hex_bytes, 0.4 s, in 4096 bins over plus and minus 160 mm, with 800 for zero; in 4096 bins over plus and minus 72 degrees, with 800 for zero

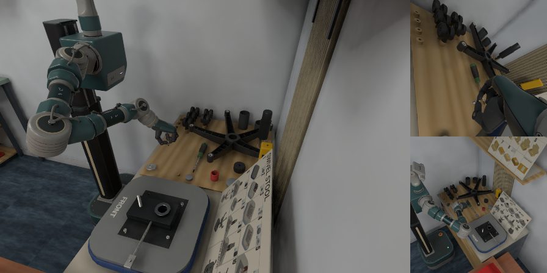R -147 604 802, 9 98 -15, 91 -2 42, 0, tips 18 37 106, 19 57 108, 7 44 65, -10 42 58, -22 41 53. Base. Camera 1429, 1 57 82, 100 -2 0

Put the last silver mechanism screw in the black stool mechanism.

3E85A087C83B80F950FFF800800800800800800800800800800800800800800800800800800
